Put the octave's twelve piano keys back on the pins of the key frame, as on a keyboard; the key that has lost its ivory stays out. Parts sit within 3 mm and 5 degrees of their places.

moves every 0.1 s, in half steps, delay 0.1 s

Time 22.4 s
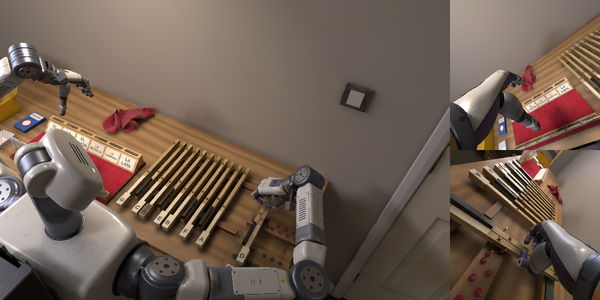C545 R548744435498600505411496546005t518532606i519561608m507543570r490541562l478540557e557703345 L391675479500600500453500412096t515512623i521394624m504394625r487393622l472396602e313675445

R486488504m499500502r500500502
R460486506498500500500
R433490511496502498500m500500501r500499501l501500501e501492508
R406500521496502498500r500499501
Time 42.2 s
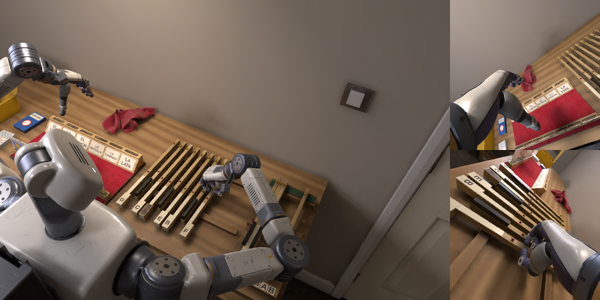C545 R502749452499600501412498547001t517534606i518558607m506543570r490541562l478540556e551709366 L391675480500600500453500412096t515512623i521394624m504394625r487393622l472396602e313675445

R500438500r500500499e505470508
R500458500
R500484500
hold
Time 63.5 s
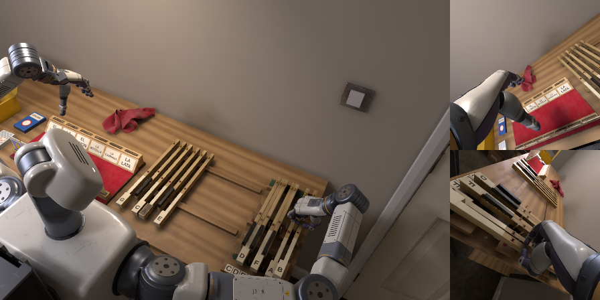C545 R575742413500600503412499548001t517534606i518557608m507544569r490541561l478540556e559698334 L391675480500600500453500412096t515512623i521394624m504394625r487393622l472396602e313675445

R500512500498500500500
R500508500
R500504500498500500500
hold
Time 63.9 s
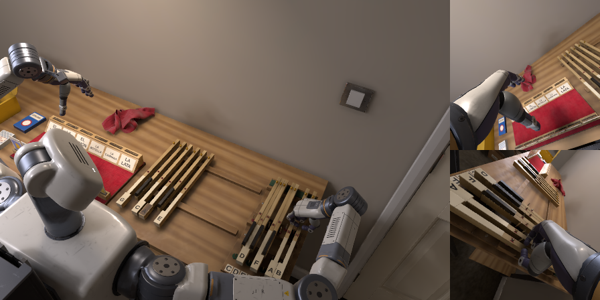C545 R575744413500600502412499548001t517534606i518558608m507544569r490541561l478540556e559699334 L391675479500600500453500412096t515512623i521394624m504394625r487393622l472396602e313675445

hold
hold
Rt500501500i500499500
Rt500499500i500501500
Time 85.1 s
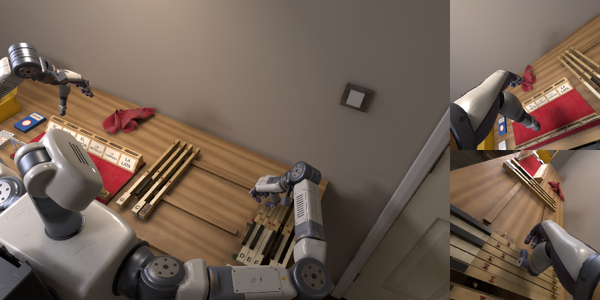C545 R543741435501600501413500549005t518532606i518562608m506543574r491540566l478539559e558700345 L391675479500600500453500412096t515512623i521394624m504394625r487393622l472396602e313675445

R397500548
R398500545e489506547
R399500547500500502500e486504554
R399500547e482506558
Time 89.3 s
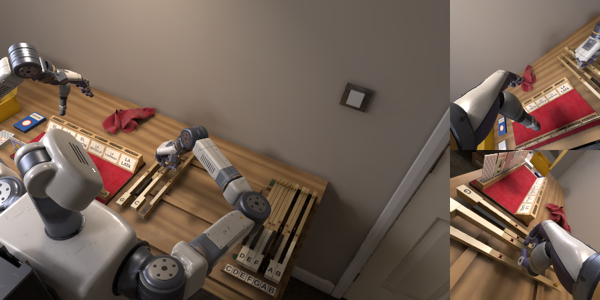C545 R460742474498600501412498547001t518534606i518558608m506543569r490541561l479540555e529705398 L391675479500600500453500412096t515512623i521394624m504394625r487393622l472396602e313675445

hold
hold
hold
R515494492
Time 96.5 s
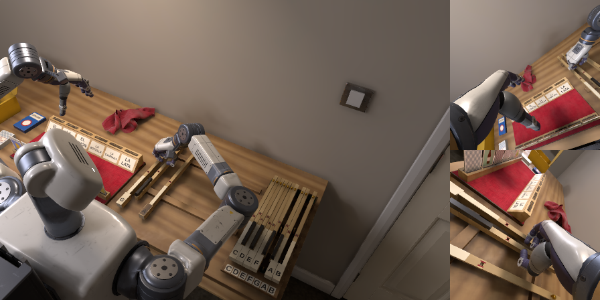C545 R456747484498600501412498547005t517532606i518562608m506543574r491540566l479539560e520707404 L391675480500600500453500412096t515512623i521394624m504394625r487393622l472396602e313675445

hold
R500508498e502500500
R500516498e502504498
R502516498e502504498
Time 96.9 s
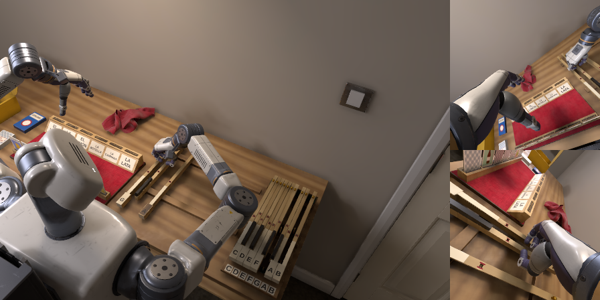C545 R456748484498600501412498547005t517532606i518562608m506543574r491540566l479539560e520707404 L391675479500600500453500412096t515512623i521394624m504394625r487393622l472396602e313675445

R502512500e502502498
hold
hold
hold
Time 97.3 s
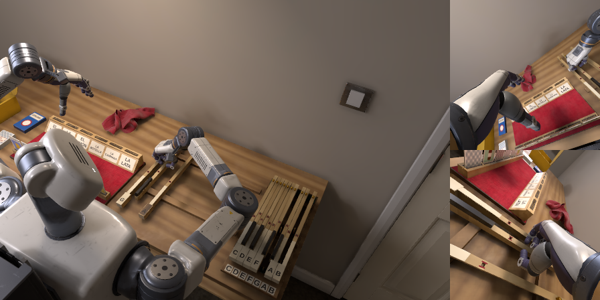C545 R456750484498600501412498547005t517532606i518562608m506543574r491540566l479539560e520707404 L391675479500600500453500412096t515512623i521394624m504394625r487393622l472396602e313675445

Rt500505500i501495500
hold
Ri500495500
Rt500498499i500499499
Rt500500498i500497498m500501498r500501499l500501498
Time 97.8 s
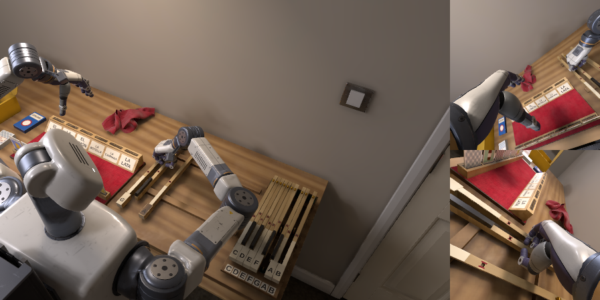C545 R456750484498600502412498547001t517535607i519558609m506543574r491540566l479539560e520707404 L391675479500600500453500412096t515512623i521394624m504394625r487393622l472396602e313675445

Rm500500497r500500497l500500498
R500498500m500500497l500500497
R500496500m500500497r499500497l500500498
R500484500l500501498
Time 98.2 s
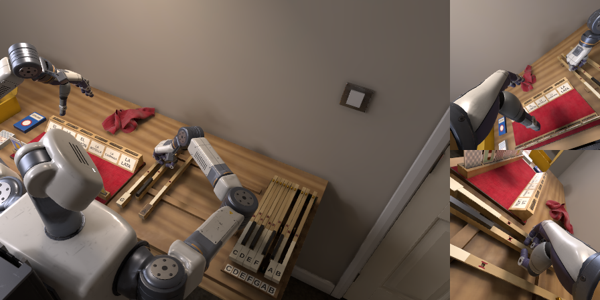C545 R456750484498600501412498547001t517534606i518557608m507543571r491540564l479539558e520707404 L391675479500600500453500412096t515512623i521394624m504394625r487393622l472396602e313675445

R500464500r500501498
R500448500m500500499r500501499
R500438498
R500448498
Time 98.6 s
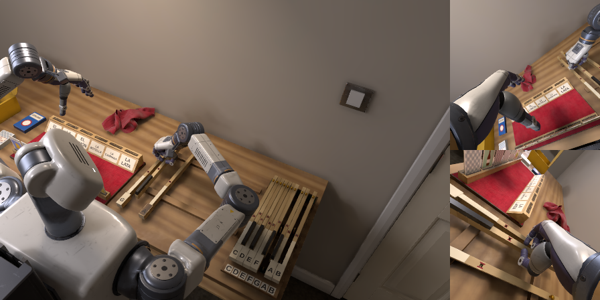C545 R457745484498600501412498547001t517534606i518557608m507544569r490541561l479540556e521705404 L391675480500600500453500412096t515512623i521394624m504394625r487393622l472396602e313675445

R500470500
R500492500498500500500
hold
hold
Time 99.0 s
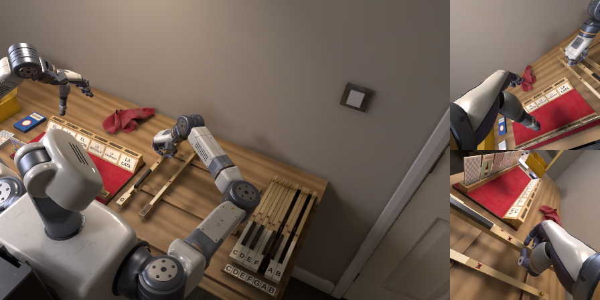C545 R456738484498600501412498547001t517534606i518557608m507544569r490541561l479540556e521701405 L391675479500600500453500412096t515512623i521394624m504394625r487393622l472396602e313675445

R513496492
R532490482
R563482467
R585478454e566494446
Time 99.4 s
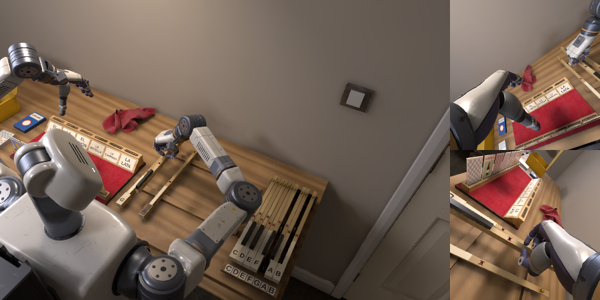C545 R459737482498600501412498547001t517534606i518557608m507544569r490541561l479540556e523701403 L391675480500600500453500412096t515512623i521394624m504394625r487393622l472396602e313675445

R601480447e573492436
R604488444e570498428
R606494442e564504424
R606498442e558504423
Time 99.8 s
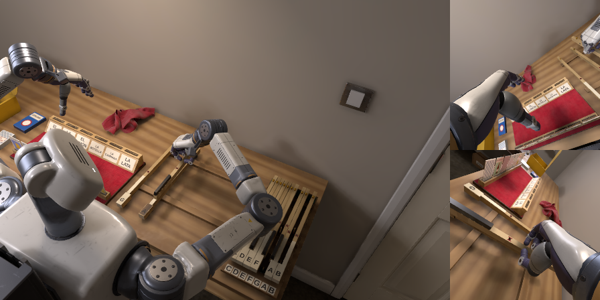C545 R478733472498600501412498547001t517534606i518557608m507544569r490541561l479540556e537700392 L391675479500600500453500412096t515512623i521394624m504394625r487393622l472396602e313675445

R606500444e552502424
R604500444498500500500e544502427
R604500442e540500425
R608500442e536496426
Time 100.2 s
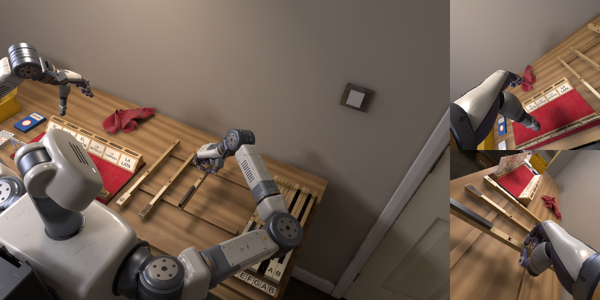C545 R499733461498600501412498547001t517534606i518557608m507544569r490541561l479540556e548701376 L391675479500600500453500412096t515512623i521394624m504394625r487393622l472396602e313675445

R608500442e532494426
R606500442
R606500444
R606500444498500500500
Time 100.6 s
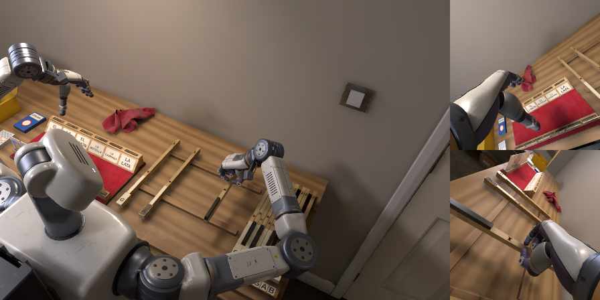C545 R520733449498600501412498547001t517534606i518557608m507544569r490541561l479540556e554701362 L391675479500600500453500412096t515512623i521394624m504394625r487393622l472396602e313675445

R606498444
R606500442
R606500442e511484455
R606500442
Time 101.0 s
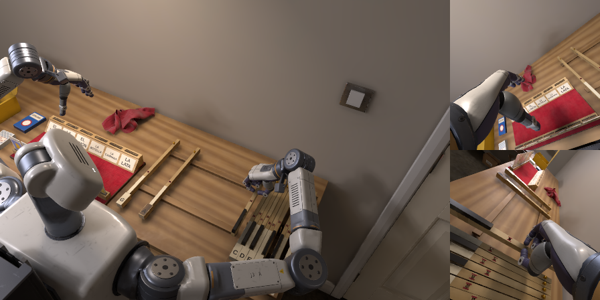C545 R542733438498600500412498547001t517534606i518557608m507544569r490541561l479540556e557700351 L391675479500600500453500412096t515512623i521394624m504394625r487393622l472396602e313675445

R606498444500500500500
R602500444
R595504449
R580508457
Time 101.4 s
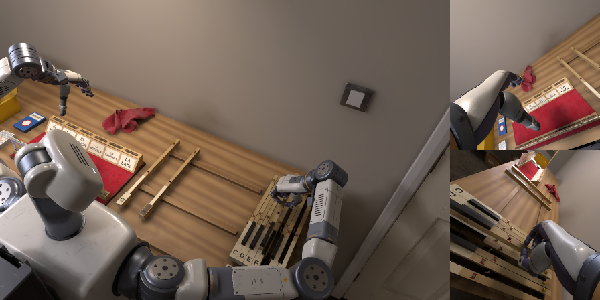C545 R563733427497600501412497547001t517534606i518557608m507544569r490541561l479540556e559697344 L391675479500600500453500412096t515512623i521394624m504394625r487393622l472396602e313675445

R553512472
R527512487
R508508495
hold
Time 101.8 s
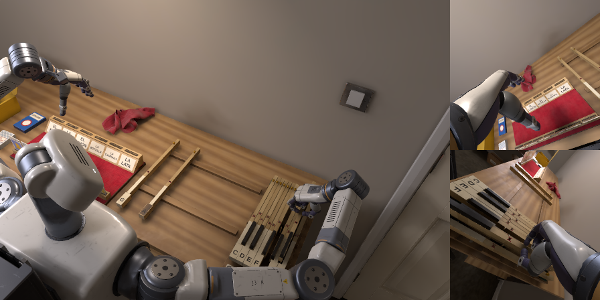C545 R575735420497600500412497547001t517534606i518557608m507544569r490541561l479540556e559697344 L391675479500600500453500412096t515512623i521394624m504394625r487393622l472396602e313675445

hold
hold
R500500502500502498500
hold
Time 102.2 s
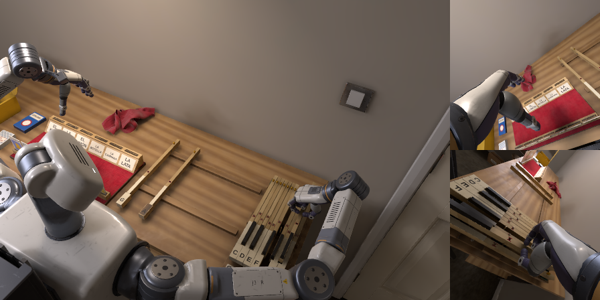C545 R575736420497600500412498547001t517534606i518557608m507544569r490541561l479540556e559697344 L391675479500600500453500412096t515512623i521394624m504394625r487393622l472396602e313675445

R500504502500502498500
R500512500
R500520500
R500522500
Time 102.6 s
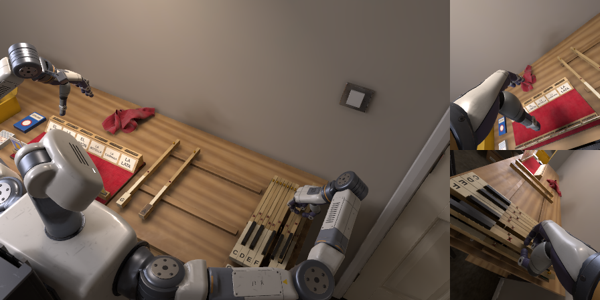C545 R575737420499600500413499549001t517534606i518557608m507544569r490541561l479540556e559698343 L391675479500600500453500412096t515512623i521394624m504394625r487393622l472396602e313675445

R500522500e500502498
R500524500e500502500
R500522500e500504502
R500520500498500502500e499506506
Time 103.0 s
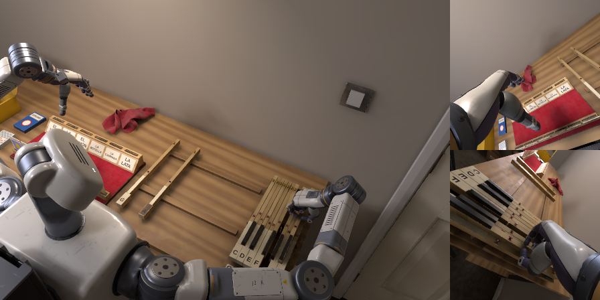C545 R575742420499600500413499549001t517534606i518557608m507544569r490541561l479540556e558699343 L391675479500600500453500412096t515512623i521394624m504394625r487393622l472396602e313675445

hold
hold
hold
hold
R500500502
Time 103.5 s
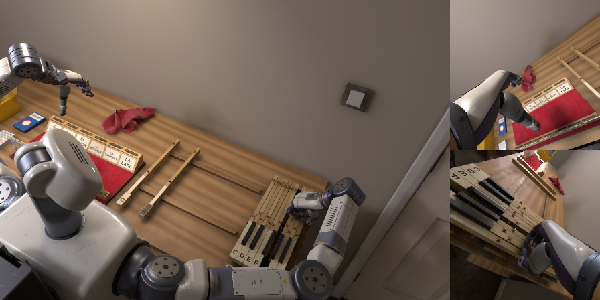C545 R575744420498600499413498549001t517534606i518557608m507544569r490541561l479540556e558699344 L391675479500600500453500412096t515512623i521394624m504394625r487393622l472396602e313675445

Rt500501500i500499499
Rt501500500i500499500
Rt500498500i500502500
Rt500497500i500503500
Rt500499500i500504500m500500502r500500502l500500502
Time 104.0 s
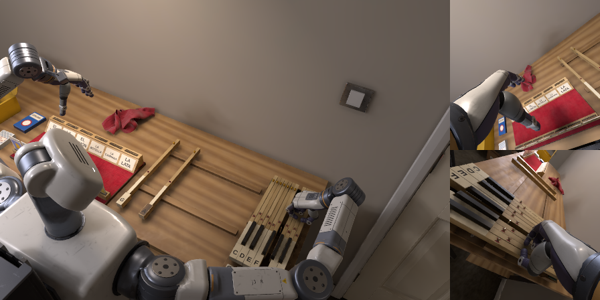C545 R575744421498600499413498549002t518534606i518557608m507544569r490541561l479540556e558699344 L391675479500600500453500412096t515512623i521394624m504394625r487393622l472396602e313675445

Rm500500504
R498496500m500500504r500500502
R494490503m500500503r500500502l500500501
R475484511r500500502l500500501
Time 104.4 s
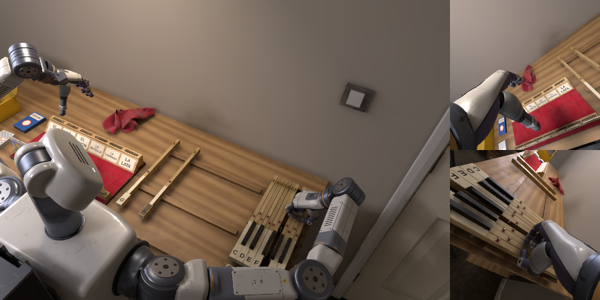C545 R575744421498600499413498549005t518532606i518561608m507543572r490541563l478540557e558699344 L391675479500600500453500412096t515512623i521394624m504394625r487393622l472396602e313675445

R448486524r500500502
R422492537
R403496547m500500501r500499501l501499501
R393500550e498508514
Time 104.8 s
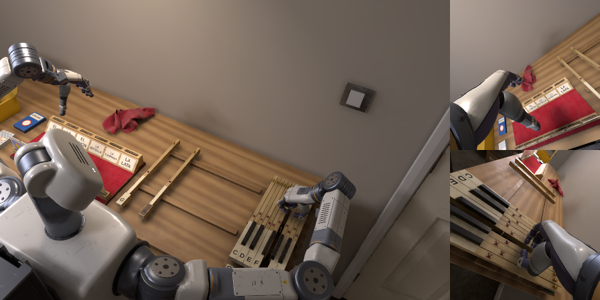C545 R566741425498600499413499549005t518532606i518561608m507543574r490541565l478540558e558700343 L391675479500600500453500412096t515512623i521394624m504394625r487393622l472396602e313675445

R389500553e496506521
R389500553e495506529
R391500552
R391500552502498500500
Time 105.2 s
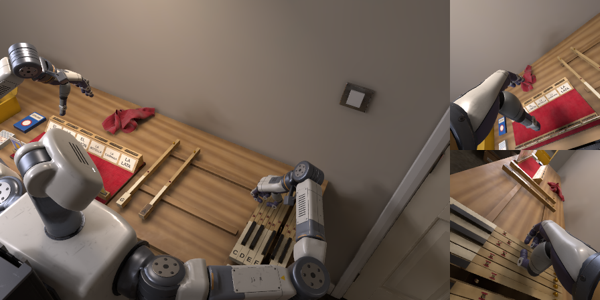C545 R544741435498600499413499549005t518533606i518561608m507543574r490540566l479539559e557701347 L391675479500600500453500412096t515512623i521394624m504394625r487393622l472396602e313675445

R391500552
R391500550
R389500551e482506558
R391500552e479504563
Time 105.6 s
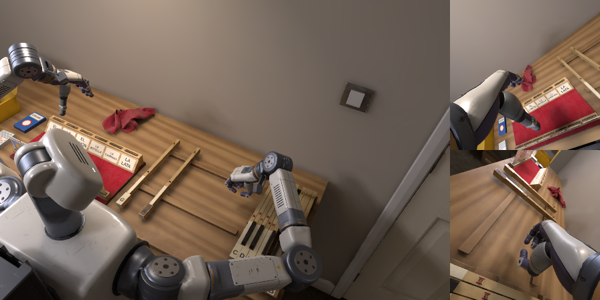C545 R523741445498600500412499548005t518533606i518561608m507543574r490540566l479539559e555704357 L391675479500600500453500412096t515512623i521394624m504394625r487393622l472396602e313675445

R393500552e473504569
R389500553e468506572
R391500552502500502500e464504572
R391500552
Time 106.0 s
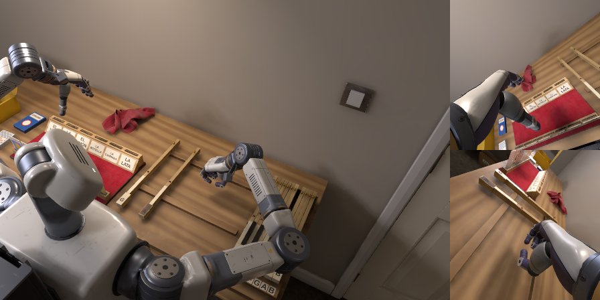C545 R501741456498600499412499548005t518533606i518561608m507543574r490540566l479539559e549705371 L391675479500600500453500412096t515512623i521394624m504394625r487393622l472396602e313675445

R391500552502500500500
R389500553
R389500553
R391504552e436496574
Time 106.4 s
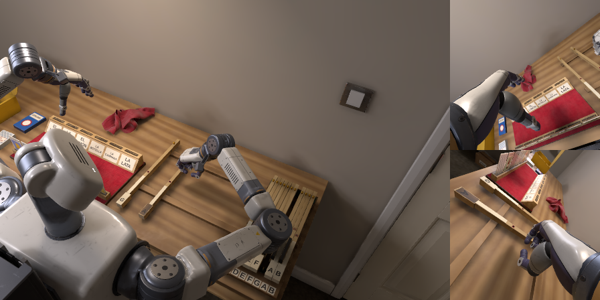C545 R479741466498600500412498548005t518533606i518561608m507543574r490540566l479539559e540706386 L391675479500600500453500412096t515512623i521394624m504394625r487393622l472396602e313675445

R393514552e431498568
R399524551e428500562
R409528548e428506554
R430524540
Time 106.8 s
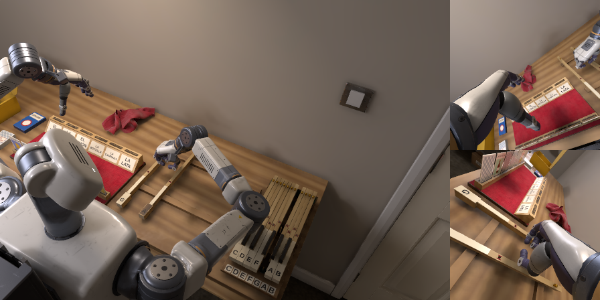C545 R457744476498600500412498547005t518533606i518561608m507543574r490540566l479539559e526705400 L391675479500600500453500412096t515512623i521394624m504394625r487393622l472396602e313675445

R451518528
R473510513
hold
hold
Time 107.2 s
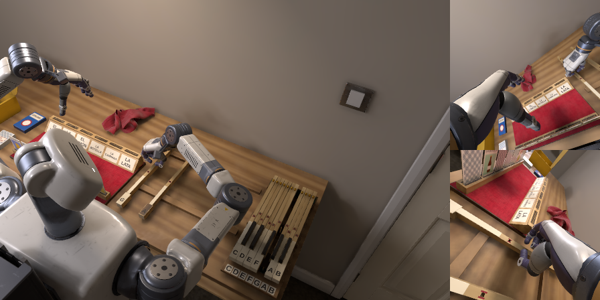C545 R446748482498600500412498547005t518533606i518561608m507543574r490540566l479539559e516706407 L391675480500600500453500412096t515512623i521394624m504394625r487393622l472396602e313675445

hold
R500500502
hold
R500500500
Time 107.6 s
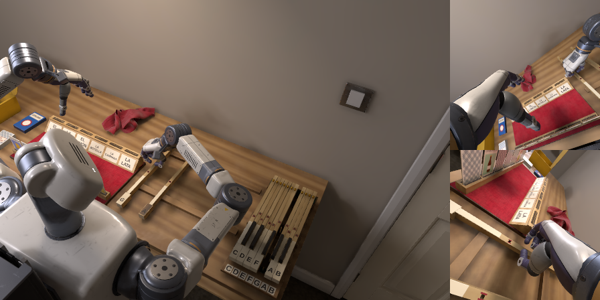C545 R446748482498600500412498548005t518533606i518561608m507543574r490540566l479539559e516707407 L391675479500600500453500412096t515512623i521394624m504394625r487393622l472396602e313675445

hold
R502508498
R500516496
R500518496
